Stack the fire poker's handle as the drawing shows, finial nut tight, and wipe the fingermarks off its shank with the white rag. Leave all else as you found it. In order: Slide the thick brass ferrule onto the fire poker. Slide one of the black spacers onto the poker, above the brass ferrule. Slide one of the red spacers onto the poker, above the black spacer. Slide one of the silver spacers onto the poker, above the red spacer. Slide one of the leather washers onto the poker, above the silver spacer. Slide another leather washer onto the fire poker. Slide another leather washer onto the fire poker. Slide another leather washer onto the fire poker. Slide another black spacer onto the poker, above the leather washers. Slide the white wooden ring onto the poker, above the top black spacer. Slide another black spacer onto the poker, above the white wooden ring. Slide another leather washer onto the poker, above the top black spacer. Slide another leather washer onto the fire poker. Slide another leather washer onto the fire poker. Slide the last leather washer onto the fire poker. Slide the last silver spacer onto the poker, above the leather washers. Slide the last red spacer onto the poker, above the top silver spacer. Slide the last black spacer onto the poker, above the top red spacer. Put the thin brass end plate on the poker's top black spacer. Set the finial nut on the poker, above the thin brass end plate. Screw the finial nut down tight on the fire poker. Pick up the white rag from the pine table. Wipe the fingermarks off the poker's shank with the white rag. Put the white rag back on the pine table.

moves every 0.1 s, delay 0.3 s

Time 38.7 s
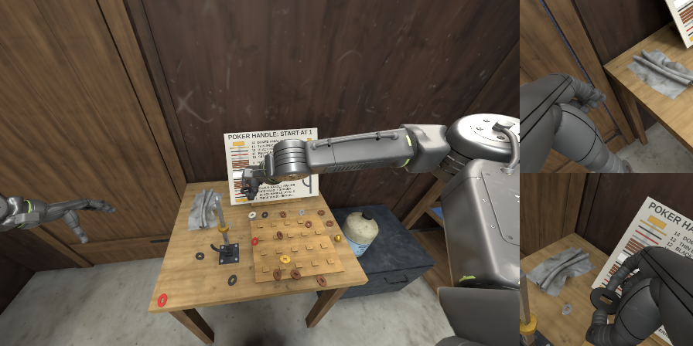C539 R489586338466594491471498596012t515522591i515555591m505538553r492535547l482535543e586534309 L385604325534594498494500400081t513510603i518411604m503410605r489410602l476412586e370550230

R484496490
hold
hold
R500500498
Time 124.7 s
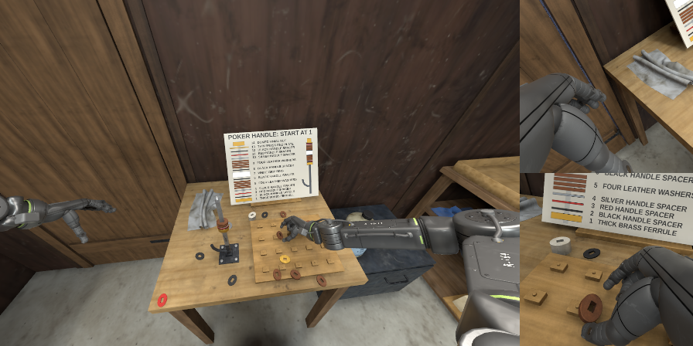C539 R522646344439579496494500600029t513511604i513568605m505537563r492534556l482533550e607572292 L385604325534594498494500400081t513510603i518411604m503410605r489410602l476412586e370551230

R498503499
hold
hold
hold
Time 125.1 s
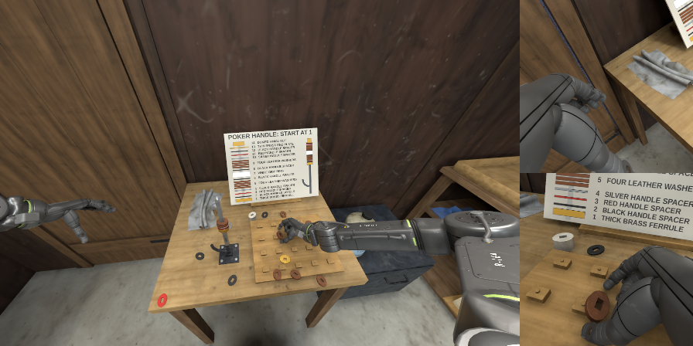C539 R520649344439579497494500600029t513511604i513568605m505537563r492534556l482533550e605575293 L385604325534594498494500400081t513510603i518411604m503410605r489410602l476412586e370551230

Rt500503500i500497500
Rt500505500i500495500
Rt500505500i500495500
Rt500505500i500495500
Rt500504500i500495500
Rt500504500i500495500
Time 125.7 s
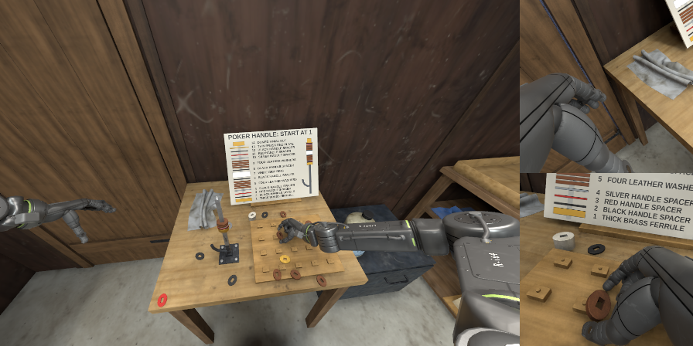C539 R520649344439579497494500600025t513513604i513565605m505537563r492534556l482533550e605575294 L385604325534594498494500400081t513510603i518411604m503410605r489410602l476412586e370551230

Rt500501500i500498500
Rt500506499i501495499m500500499r500500499l500500499
Rt500510498i501490498m500500497r500500497l500500498
Rl501500498
R500499499t501511498i501489498m500500497l501500498
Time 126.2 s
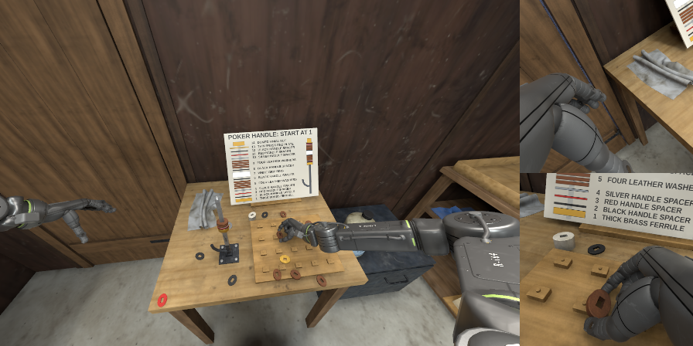C539 R520649344439579497494500600019t513517605i513561606m505537563r492534556l482533550e605575294 L385604325534594498494500400081t513510603i518411604m503410605r489410602l476412586e370551230

R500497499t501511498m500500497r500500498l501501498
R500493499r500500498
R502485500501498500500m500500497r500500498l500500498
R503476500502496499500e505481501
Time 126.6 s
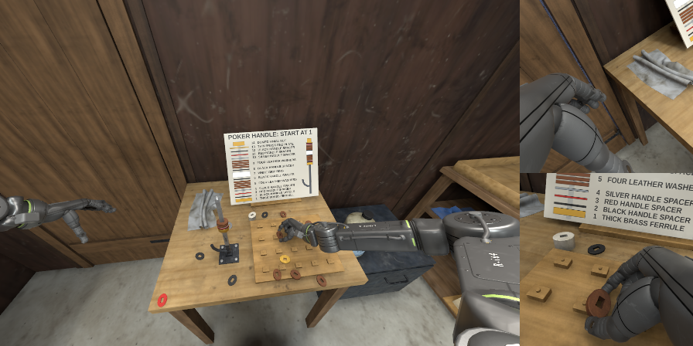C539 R520649344439579497494500600018t513518604i513560605m505537559r492534553l483533548e605575294 L385604325534594498494500400081t513510603i518411604m503410605r489410602l476412586e370551230

R506463502503492498500m500500498r500500498l500500498e509468500
R509452503504488498500m500500498r500500498e509457500
R512442504505483497500
R513437504505480497500
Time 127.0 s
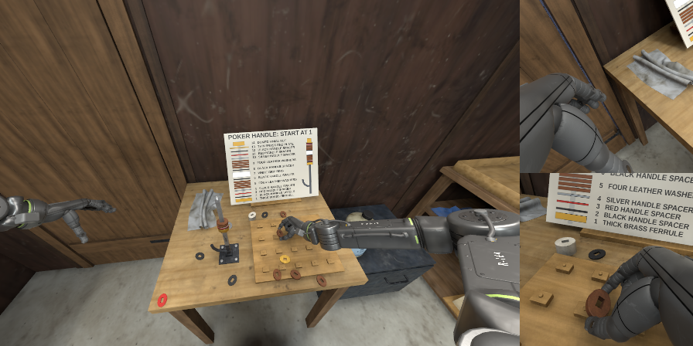C539 R520645344440580496493499600018t513518605i513559605m505537556r492533551l482533546e606572293 L385604325534594498494500400081t513510603i518411604m503410605r489410602l476412586e370551230

R513445504505482497500m500501498r500501499l500501499
R511457504504487497500e498451498
R509468503503490498500e498467497
R508473503503492498500e502481494
